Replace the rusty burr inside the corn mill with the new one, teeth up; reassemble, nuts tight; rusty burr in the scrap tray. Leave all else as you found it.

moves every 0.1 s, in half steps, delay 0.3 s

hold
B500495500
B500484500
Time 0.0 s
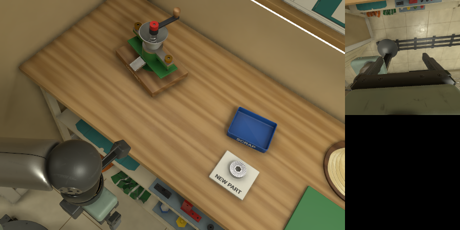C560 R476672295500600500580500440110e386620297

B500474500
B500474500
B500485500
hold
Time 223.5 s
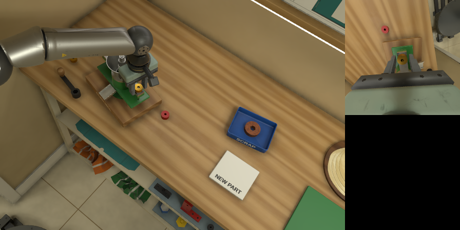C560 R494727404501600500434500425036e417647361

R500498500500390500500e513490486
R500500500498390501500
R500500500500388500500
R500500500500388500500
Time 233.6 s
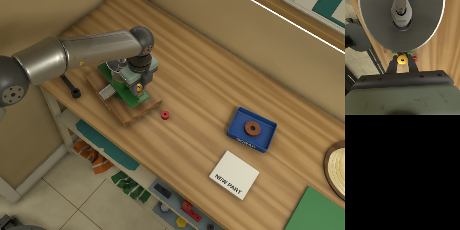C560 R494727403500600500585500552027e429640348

R501500502500608500500
R501500502500608500500
R501500502500606500500
R501500502500606500500
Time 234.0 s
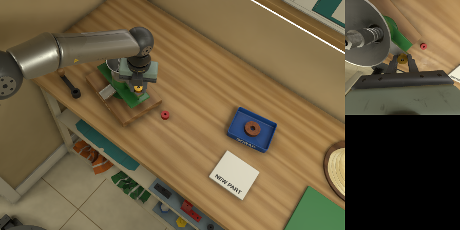C560 R494727403500600500593500463027e425641352

R502500501499608498500e481514522
R502500501500608500500
R502500501500608500500
R502500501499608498500
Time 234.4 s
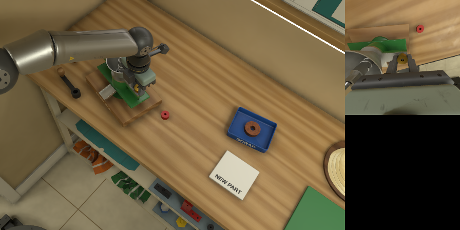C560 R494727403500600500547500412027e421643356

R502500501499608498500
R502500499500606500500e483518521
R504500499500606500500
R502500499498608501500
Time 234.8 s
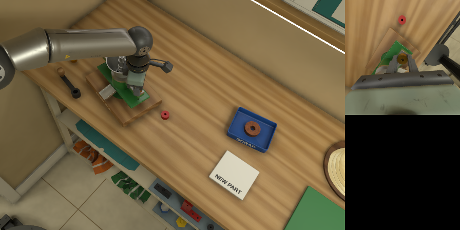C560 R494727404500600500467500406027e418646360

R501500498498608501500
R501500498498608501500
R501500498498608501500
R501500498498600501500
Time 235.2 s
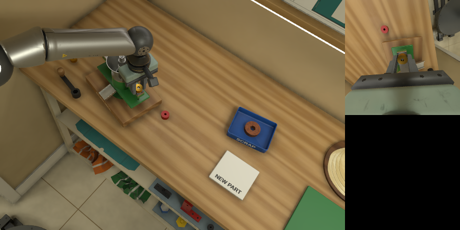C560 R494727404500600500409500459027e415650363

R501500498500562500500
R499500498500522500500
hold
hold
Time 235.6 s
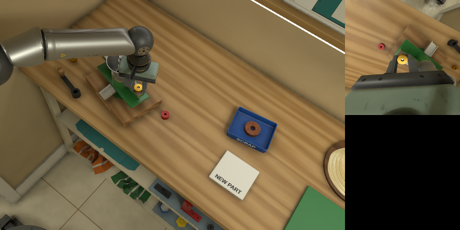C560 R494727404500600500403500525027e414652365

R499500498500498500513
hold
hold
hold
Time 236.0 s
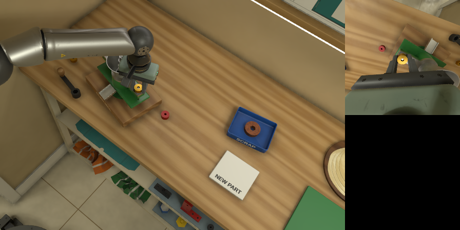C560 R494727404500600500404500527040e414652366

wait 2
R500472500e498494499
R500440500e498484492
R498412501e501474487
R496398501500496500500
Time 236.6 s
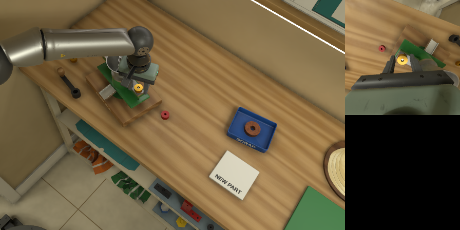C560 R494725404500600500404500526040e414652365

R485398513500480500500
R469412523498458501500
R449446541498432501500
R434478554500412500500
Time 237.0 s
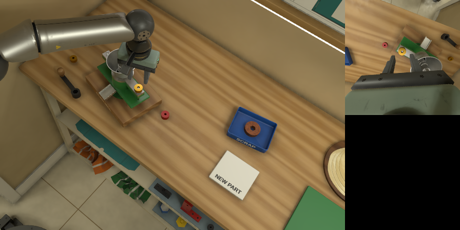C560 R493707404500600500403500523040e413645362

R423508559500400500500
R422528561500396500500
R422538563500396500500e461504517
R422540561500396500500
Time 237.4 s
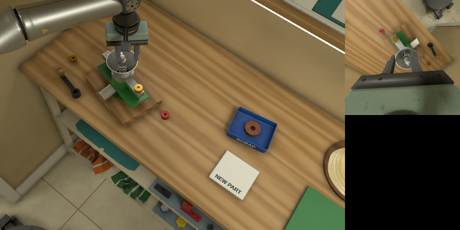C560 R481697414501600500405500468040e407640361

R422540561500396500500
R422538561501396502500
R424538561501396502500
R424540561500396500500
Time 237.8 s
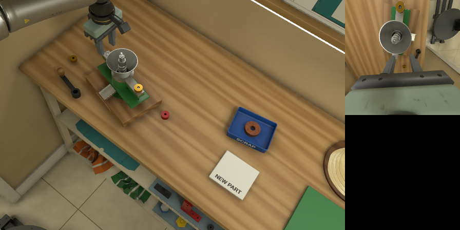C560 R464705428501600500457500410040e399641364

R424544561500398500500
R427552558500402500500e480536524
R435568551500412500500
R442582545500424500500
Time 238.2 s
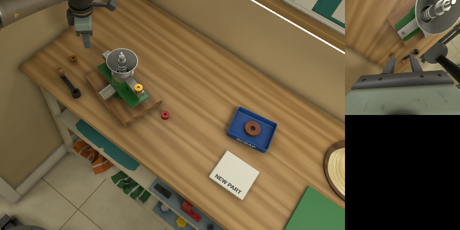C560 R445715443500600500544500410040e395645368

R461592532500446500500
R474596520500466500500
R486582510502482499500
R495560504
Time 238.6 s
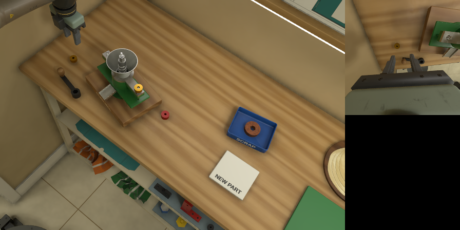C560 R433733453500600500585499448040e393656374

R498532501501498502500
R500512500
hold
hold
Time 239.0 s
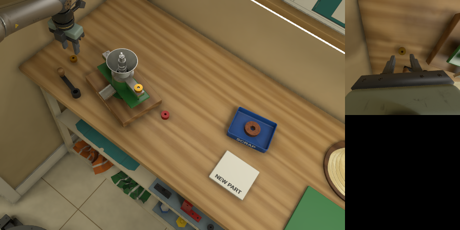C560 R431746454500600500590500455040e393662376

hold
hold
R500518500
R500538500
R500548500
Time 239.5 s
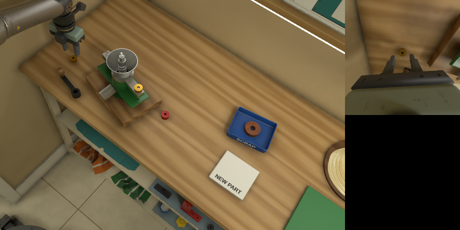C560 R431747454500600500590500455040e393662376

R500544500
R500536500
R500526500
R500514500
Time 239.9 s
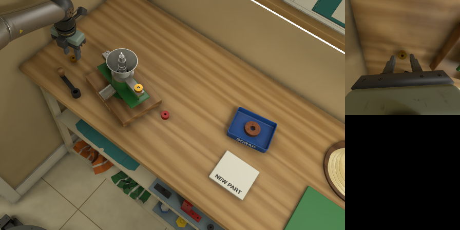C560 R431755454500600500589500455040e393667377

hold
hold
R500498500500500500460
hold
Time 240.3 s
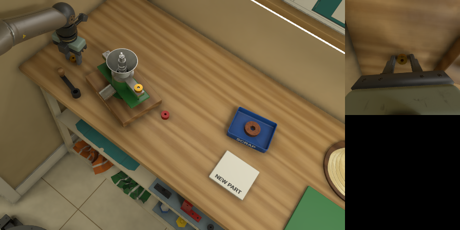C560 R431759454500600500589500455040e394669378

R500500500
hold
hold
hold
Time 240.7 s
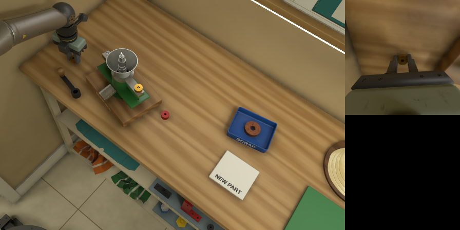C560 R431759454500600500589500455025e394669378

R500478500
R502454499500496500500
R511430495500476500500
R524418489500452500500
R537424483500428500500e519456480
R545438481500412500500e526468482
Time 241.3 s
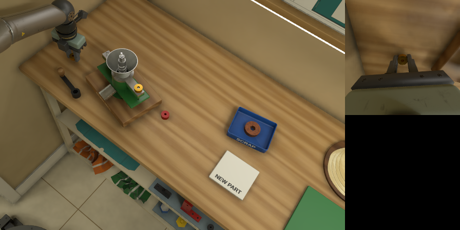C560 R432750454500600500593500462025e394663376

R547454481500406500500
R547460481500404500500
R546462479500402500500
R547464481500402500500
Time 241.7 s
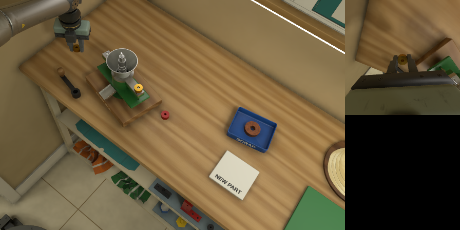C560 R440737450500600501599500515025e400655372

R546464479500404500500
R547464481500404500500
R547464481500404500500
R546466479500404500500
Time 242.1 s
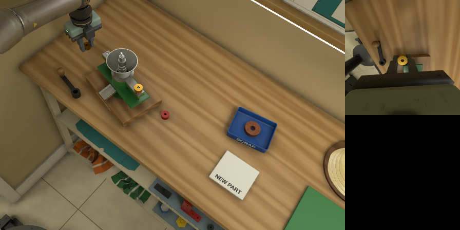C560 R450729446499600500563500578025e409651367

R546466479500406500500
R541470482502414499500
R530490488500438500500
R517508493500464500500
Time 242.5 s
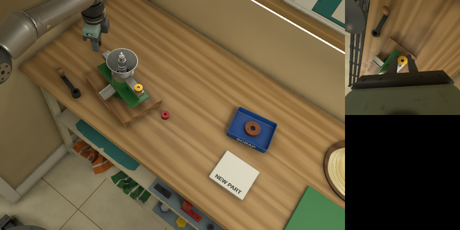C560 R460721441499600500495500600025e417650363

R508512498500482500500
R504506499
R500502500500498500500
hold
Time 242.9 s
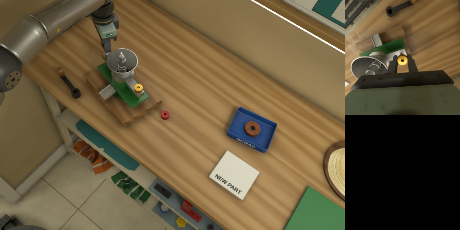C560 R466720439500600500456500590025e421651361

R500500500
hold
R500502500500496500500
R500508500500478500500
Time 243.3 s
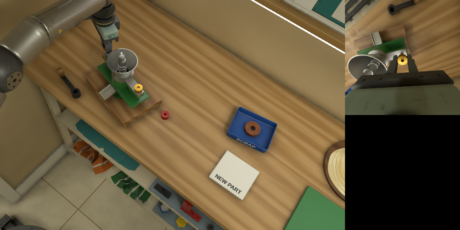C560 R466720439500600500454500589025e421651361

R500514500500462500500
R500518500500466500500e499504502
R500516500500478500500
R500518500500488500500
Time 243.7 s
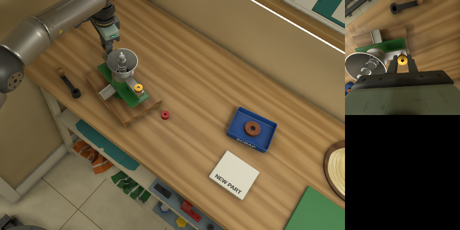C560 R466722439500600500441500581025e421652361

R500518500
R500512500
hold
hold
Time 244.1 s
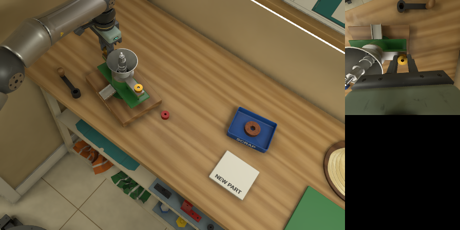C560 R466726439500600500432500574025e421653362

R501504502502550499500
R501504502500598500500
R501504502500614500500
R502504499500616500500
R502504499500616500500
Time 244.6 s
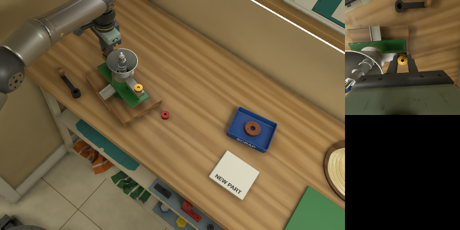C560 R466726439499600500462500593025e420653362

R502504499500616500500
R502504499500618500500
R502504499500618500500e479504512
R502504499500616500500
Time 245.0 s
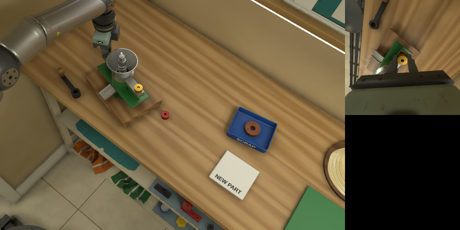C560 R466726439500600500536500593025e417652364

R502504499499616498500
R502504499500618500500
R502504499500616500500
R501504498498616501500
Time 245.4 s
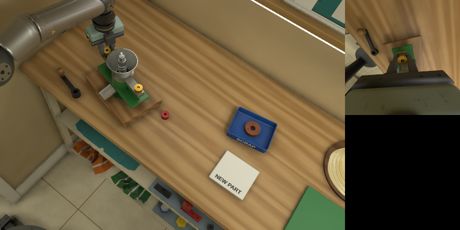C560 R466726439500600501595500532025e413653366

R499504498498618501500
R499504498500618500500
R499504498500616500500
R500504500498616501500e487516512
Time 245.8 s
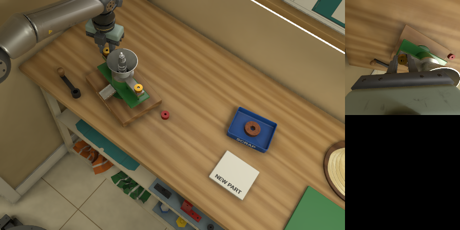C560 R466726439500600500585500448025e411654368

R500504500498618501500
R500504500500618500500
R500504500500616500500
R500502500500616500500
